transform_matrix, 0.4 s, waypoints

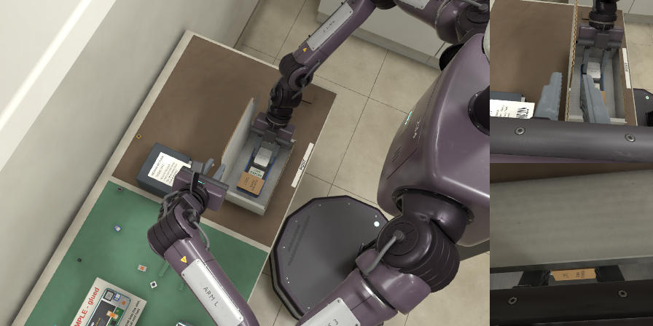R 397 -47 28, 0 54 -84, -100 -1 0, 39. L 469 123 271, 0 -80 -59, -100 0 0, 20. Base. Camera 296 472 1345, 10 -34 -94, -91 -41 5
right matrix: 0.005 -1.000 -0.003 0.397 -0.839 -0.006 0.544 -0.047 -0.544 0.000 -0.839 0.028; gripper: 0.039
left matrix: -0.002 -1.000 0.005 0.469 -0.594 -0.003 -0.804 0.123 0.804 -0.004 -0.594 0.271; gripper: 0.020
base: 0.000 0.000 0.000

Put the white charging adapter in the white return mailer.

right matrix: 0.004 -1.000 -0.003 0.398 -0.840 -0.005 0.542 -0.048 -0.542 0.000 -0.840 0.028; gripper: 0.051
left matrix: -0.002 -1.000 0.004 0.469 -0.595 -0.002 -0.804 0.123 0.804 -0.004 -0.595 0.271
